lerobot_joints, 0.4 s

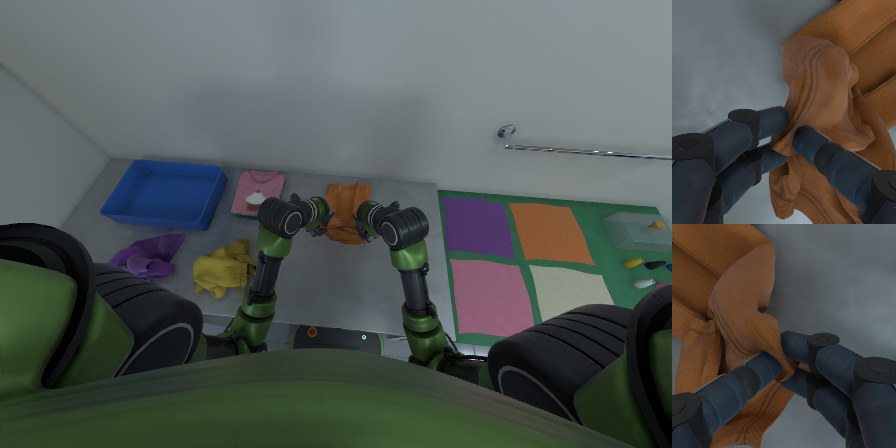R joints -24 -9 139 11 -81 166, 413 -49 152, 17 9 -98, -74 -64 -18, 0, tips 0 -9 145, 12 5 147, -12 3 147. L joints -17 -10 139 18 -81 158, 421 80 143, 17 -9 -98, 73 -66 18, 0, tips 0 13 146, 12 -5 147, -12 -3 147. Torso joints 598. Base. Head 5 62. Camera 96 6 784, 47 4 -88, 9 -100 0
{"right_j1.pos": -23.8, "right_j2.pos": -8.6, "right_j3.pos": 139.5, "right_j4.pos": 11.4, "right_j5.pos": -81.4, "right_j6.pos": 165.6, "right_grip.pos": 0, "right_thumb_x.pos": 0.0, "right_thumb_y.pos": -9.4, "right_thumb_z.pos": 145.1, "right_index_x.pos": 11.5, "right_index_y.pos": 4.6, "right_index_z.pos": 146.6, "right_middle_x.pos": -11.5, "right_middle_y.pos": 3.0, "right_middle_z.pos": 147.1, "left_j1.pos": -16.6, "left_j2.pos": -10.2, "left_j3.pos": 139.0, "left_j4.pos": 17.8, "left_j5.pos": -80.9, "left_j6.pos": 158.5, "left_grip.pos": 0, "left_thumb_x.pos": 0.0, "left_thumb_y.pos": 13.1, "left_thumb_z.pos": 145.5, "left_index_x.pos": 11.5, "left_index_y.pos": -5.1, "left_index_z.pos": 147.0, "left_middle_x.pos": -11.5, "left_middle_y.pos": -2.9, "left_middle_z.pos": 147.5, "t1.pos": 597.6, "forward.pos": 0.0, "left.pos": 0.0, "turn_left.pos": 0.0, "pan.pos": 5.1, "tilt.pos": 62.0}

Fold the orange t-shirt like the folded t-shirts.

{"right_j1.pos": -26.2, "right_j2.pos": -15.1, "right_j3.pos": 141.3, "right_j4.pos": 11.3, "right_j5.pos": -78.0, "right_j6.pos": 165.7, "right_grip.pos": 0, "right_thumb_x.pos": 0.0, "right_thumb_y.pos": 7.5, "right_thumb_z.pos": 136.6, "right_index_x.pos": 11.5, "right_index_y.pos": -8.7, "right_index_z.pos": 139.8, "right_middle_x.pos": -11.5, "right_middle_y.pos": -11.5, "right_middle_z.pos": 139.8, "left_j1.pos": -17.4, "left_j2.pos": -15.3, "left_j3.pos": 140.6, "left_j4.pos": 18.9, "left_j5.pos": -79.3, "left_j6.pos": 157.2, "left_grip.pos": 0, "left_thumb_x.pos": 0.0, "left_thumb_y.pos": -4.5, "left_thumb_z.pos": 137.7, "left_index_x.pos": 11.5, "left_index_y.pos": 7.8, "left_index_z.pos": 140.7, "left_middle_x.pos": -11.5, "left_middle_y.pos": 12.2, "left_middle_z.pos": 139.9, "t1.pos": 597.7, "forward.pos": 0.2, "left.pos": 0.0, "turn_left.pos": 0.0, "pan.pos": 5.1, "tilt.pos": 62.0}
